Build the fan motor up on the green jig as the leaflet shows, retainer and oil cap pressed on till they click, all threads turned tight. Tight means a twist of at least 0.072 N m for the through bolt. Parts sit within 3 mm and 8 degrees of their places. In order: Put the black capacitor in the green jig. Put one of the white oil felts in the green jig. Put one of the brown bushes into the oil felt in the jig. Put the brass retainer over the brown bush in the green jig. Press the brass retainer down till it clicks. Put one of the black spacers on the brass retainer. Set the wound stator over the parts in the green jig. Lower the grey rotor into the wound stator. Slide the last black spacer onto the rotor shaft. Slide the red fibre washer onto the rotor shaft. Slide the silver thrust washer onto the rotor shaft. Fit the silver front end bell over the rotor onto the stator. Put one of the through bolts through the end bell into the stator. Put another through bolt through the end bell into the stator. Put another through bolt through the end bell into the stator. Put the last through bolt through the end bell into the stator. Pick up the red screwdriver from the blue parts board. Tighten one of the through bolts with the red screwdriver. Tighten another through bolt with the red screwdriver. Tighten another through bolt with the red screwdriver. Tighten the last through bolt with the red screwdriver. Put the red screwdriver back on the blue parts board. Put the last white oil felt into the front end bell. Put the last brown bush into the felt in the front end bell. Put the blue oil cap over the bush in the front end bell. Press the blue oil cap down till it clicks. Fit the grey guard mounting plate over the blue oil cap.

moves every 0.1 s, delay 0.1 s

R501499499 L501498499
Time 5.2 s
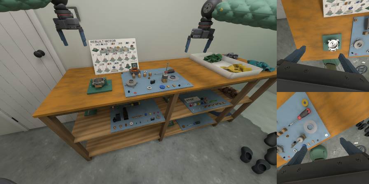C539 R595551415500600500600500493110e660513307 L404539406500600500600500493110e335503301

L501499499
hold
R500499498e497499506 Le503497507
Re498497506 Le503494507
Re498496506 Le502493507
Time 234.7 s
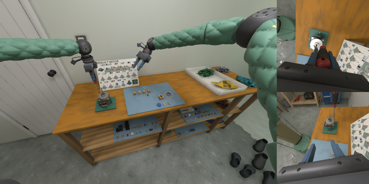C539 R494582418442570458442500581050e606512346 L418596401500600500474500596033e331526309

hold
hold
L501500499
L501503499
L501504499
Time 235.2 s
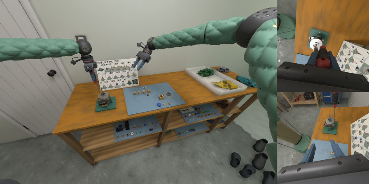C539 R494582418442570458442500581050e606512346 L418596401500600500472500596033e331526309

L501504498
L501504498
L501504498500503500500
L501502499500523500500
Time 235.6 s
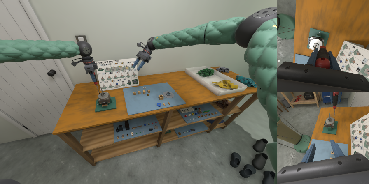C539 R494582418442570458442500581050e606512346 L418598401500600500472500596033e331527309

L501501499500544500500e504505508
L500500499500556500500
L500500499500559500500e503506507
L501500499500559500500
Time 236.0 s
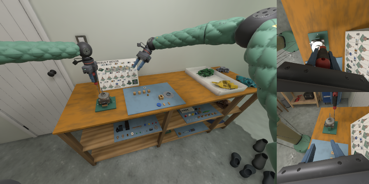C539 R494582418442570458442500581050e606512346 L418599402500600500522500597033e331529309

L501500499500559501500e504505508
L501500499500560501500
L501500499500559501500e504505508
L501500498500559501500
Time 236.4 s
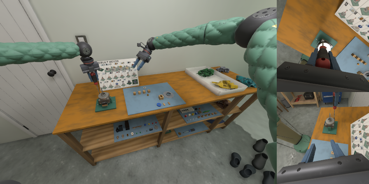C539 R494582418442570458442500581050e606512346 L417599402500600500587500549033e330531310

L501500498500558500500e504503507
L500500499500559500500
L501500499500559501500
L501500499500558501500e504505508
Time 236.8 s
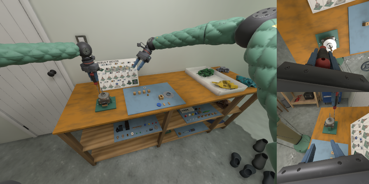C539 R494582418442570458442500581050e606512346 L418599402501600500595500468033e330532310

L501500499500558501500
L501500499500560501500e504505508
L501500499500558501500e504505508
L500500499500558500500
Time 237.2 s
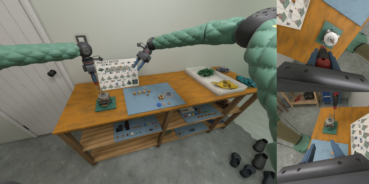C539 R494582418442570458442500581050e606512346 L418599402500600500539500408033e330534310

L500500499500559500500e504504507
L501500498501558501500
L501500498501558501500e505503508
L501500499500559501500
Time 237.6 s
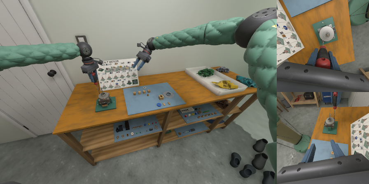C539 R494582418442570458442500581050e606512346 L418599402500600500460500409033e330536310

L501500499500559501500e504504507
L501500498500558501500
L501500498501559500500e503503505
L500500498500558500500
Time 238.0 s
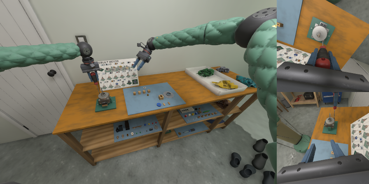C539 R494582418442570458442500581050e606512346 L418599402500600500405500469033e329537310

L501500499500554500500
L501500499500535501500
L501500499500515501500
hold
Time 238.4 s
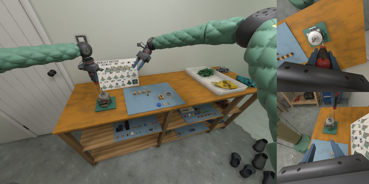C539 R494582418442570458442500581050e606512346 L418599402500600500408500538033e329539311

hold
L501496499
L501493499500496500500e505495506
L501493499500477500500e505494506
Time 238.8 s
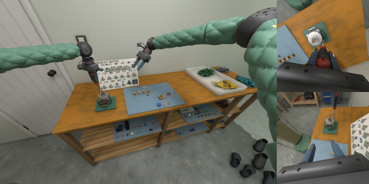C539 R494582418442570458442500581050e606512346 L418599402500600500408500540033e329539310

L502495498501457500500e505496506
L502497498500445500500e505499507
L501497499500444500500
L501497499500443500500e505498507
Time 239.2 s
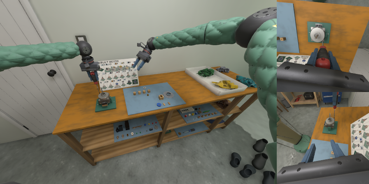C539 R494582418442570458442500581050e606512346 L418598401500600500402500480033e329537310

L500499499500444500500
L501498499500444500500e505495506
L501498499500443500500
L501497499500443500500e505495506
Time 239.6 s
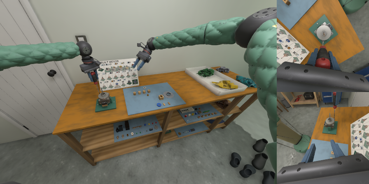C539 R494582418442570458442500581050e606512346 L418598402500600500447500415033e330536310

L500498498500443500500
L501497498500443500500e505496506
L501498498500442500500
L501498499500442500500e506496507
